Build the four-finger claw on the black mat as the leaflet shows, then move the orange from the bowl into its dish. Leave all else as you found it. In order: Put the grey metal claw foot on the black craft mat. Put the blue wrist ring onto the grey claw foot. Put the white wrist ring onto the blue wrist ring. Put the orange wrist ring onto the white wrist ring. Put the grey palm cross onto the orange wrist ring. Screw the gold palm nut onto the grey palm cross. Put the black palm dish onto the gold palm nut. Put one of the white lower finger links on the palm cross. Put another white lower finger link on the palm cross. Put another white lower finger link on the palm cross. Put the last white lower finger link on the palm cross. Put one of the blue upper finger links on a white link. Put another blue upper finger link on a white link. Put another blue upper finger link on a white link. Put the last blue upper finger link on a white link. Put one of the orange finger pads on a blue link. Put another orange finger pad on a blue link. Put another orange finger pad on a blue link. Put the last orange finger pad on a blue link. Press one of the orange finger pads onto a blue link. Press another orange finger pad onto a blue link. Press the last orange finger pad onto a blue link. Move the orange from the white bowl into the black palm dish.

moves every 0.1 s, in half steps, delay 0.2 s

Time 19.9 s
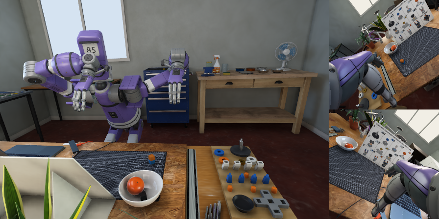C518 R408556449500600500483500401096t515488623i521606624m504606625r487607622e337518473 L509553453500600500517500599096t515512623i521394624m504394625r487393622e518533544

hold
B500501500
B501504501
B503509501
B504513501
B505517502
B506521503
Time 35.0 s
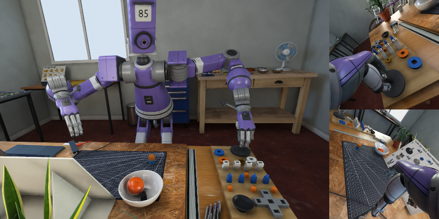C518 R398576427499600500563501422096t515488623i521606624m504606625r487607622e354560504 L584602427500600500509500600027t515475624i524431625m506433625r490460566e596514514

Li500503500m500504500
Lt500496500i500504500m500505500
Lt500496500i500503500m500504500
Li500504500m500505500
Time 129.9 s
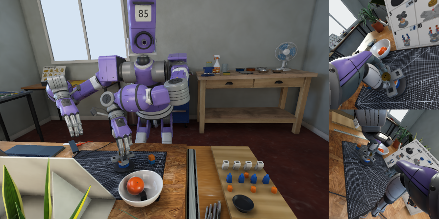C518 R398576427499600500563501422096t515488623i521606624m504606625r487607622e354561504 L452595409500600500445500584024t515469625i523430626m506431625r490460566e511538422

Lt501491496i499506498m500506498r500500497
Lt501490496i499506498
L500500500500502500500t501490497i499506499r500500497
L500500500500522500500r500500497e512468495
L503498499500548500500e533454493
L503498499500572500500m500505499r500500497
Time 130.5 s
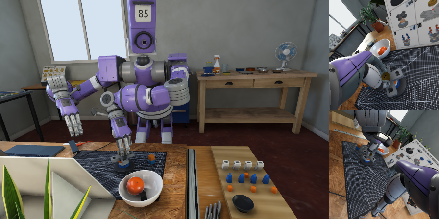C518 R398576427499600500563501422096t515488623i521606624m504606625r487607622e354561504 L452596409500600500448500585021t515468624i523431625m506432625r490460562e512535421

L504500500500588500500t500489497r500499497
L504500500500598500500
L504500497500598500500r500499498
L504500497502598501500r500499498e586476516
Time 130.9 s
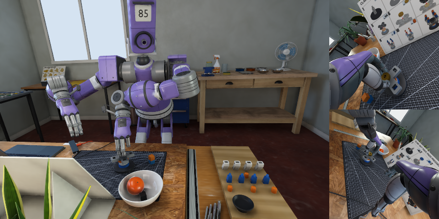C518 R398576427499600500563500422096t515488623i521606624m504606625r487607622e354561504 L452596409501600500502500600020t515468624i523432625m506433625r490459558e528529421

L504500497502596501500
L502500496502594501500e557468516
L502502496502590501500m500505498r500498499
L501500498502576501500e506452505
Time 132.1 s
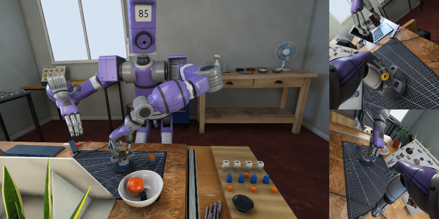C518 R399576427499600500563501422096t515488623i521606624m504606625r487607622e354561504 L453596408500600500599500485020t516468624i524432625m506433625r490456555e544530424

L497500496501598498500
L495500497501598498500
L494502499501600498500e386496494
L496502500499598497500
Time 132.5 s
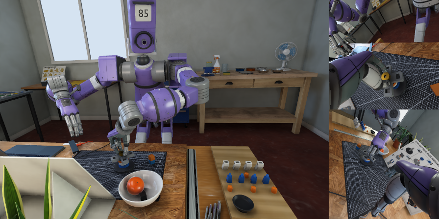C518 R399576427499600500563501422096t515488623i521606624m504606625r487607622e354561504 L452596407499600500560500420020t516467624i524431625m506432625r490456555e523539422

L496500500496600498500
L496500500498598499500e402486514
L496500500499598497500
L495500502497596496500
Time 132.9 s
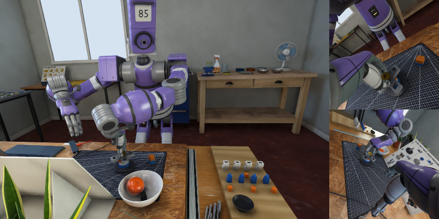C518 R398576427499600500563501422096t515488623i521606624m504606625r487607622e354561504 L451596407498600500490500401020t516467624i524431626m506433625r490456555e501536423

L497500501497578496500
L497500501497560496500t499490497i499507498
L500500500498532499500
L500500500498510499500
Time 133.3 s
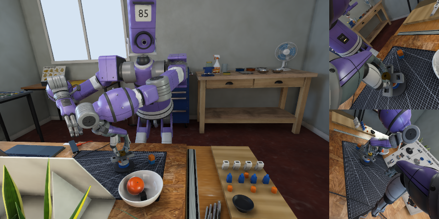C518 R398576427499600500563501422096t515488623i521606624m504606625r487607622e354561504 L451596407499600501432500426020t516467624i524431626m506432625r490456555e491535426

Lt499491498
Lt499493498i499505499m501504499
Lt499496499i500504500m500503500
Lt500499500i500501500m500501500
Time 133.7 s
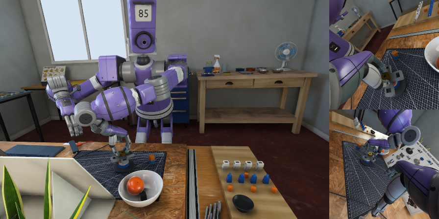C518 R399576427499600500563501422096t515488623i521606624m504606625r487607622e354561504 L451596407500600500426500433020t515467624i524431625m506432625r490456555e491534426

Lt500501500i500499500m499500500
Lt500501500m500499500
Lt500502500i500498500m500498500
Lt500502500i500498500m500497500
Lt500509500i500493500m500493500r500501503
Lt500510500i500494500m500495500r500503506
Li500497500m501498500r500503506
Li500502500m501501500r500502506
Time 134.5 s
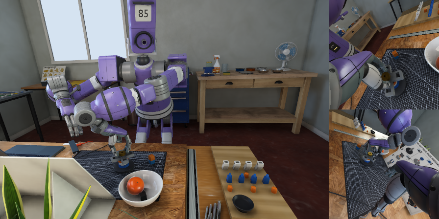C518 R398576427499600500563501422096t515488623i521606624m504606625r487607622e354561504 L450596407500600500426500433033t515474625i524425626m506426626r490457557e491534426

Li500503500r500501505
Lt500501500
L500500500500492500500r500500502e496494498
L501500498500470500500
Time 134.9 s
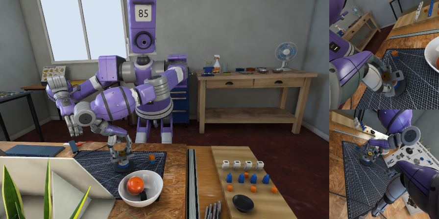C518 R398576427499600500563501422096t515488623i521606624m504606625r487607622e354561504 L450596407500600500426500433039t515480625i524425626m507426626r490460565e491534426

L501500498500446500500
L503500499500422500500
L502500501500408500500e558510483
L502500501500404500500
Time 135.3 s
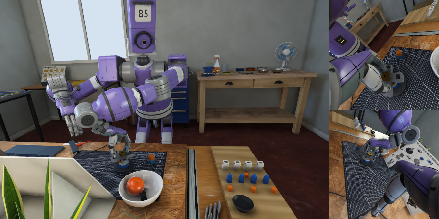C518 R398576427499600500563500422096t515488623i521606624m504606625r487607622e354561504 L450596407500600500443500418039t515480625i524426626m507426626r490460566e493535426

L502500501500402500500
L503500499502400501500e602508490
L503500499501402503500
L502500501499402502500
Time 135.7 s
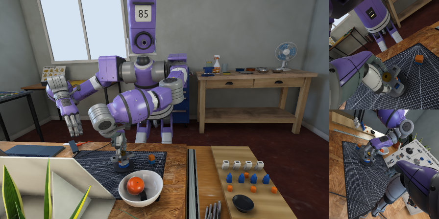C518 R398576427500600500563500422096t515488623i521606624m504606625r487607622e354561504 L451596407501600500520500402039t515480625i524426626m507426626r490460566e514538422

L502500501499402502500e602494508
L502500501499402502500
L502498501501404503500
L501498503501416503500e561466514
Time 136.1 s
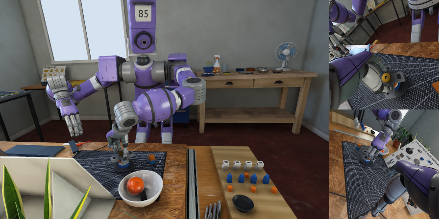C518 R399576427500600500563500422096t515488623i521606624m504606625r487607622e354561504 L451596407501600500582499442039t515480625i524426626m507426626r490460566e536536423

L500500500499424502500
L500500500499430502500e526466507
L501500503499430502500
L501500503502432501500
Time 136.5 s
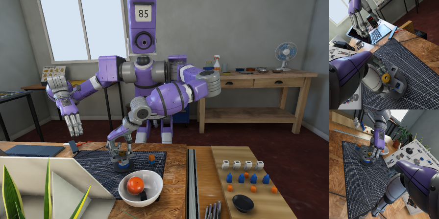C518 R399576427499600500563500422096t515488623i521606624m504606625r487607622e354561504 L451596407501600500600499494039t515480625i524426626m507426626r490460566e544531424

L501500503502428501500
L500500500500418500500
L498498499499410502500
L500500500499406502500
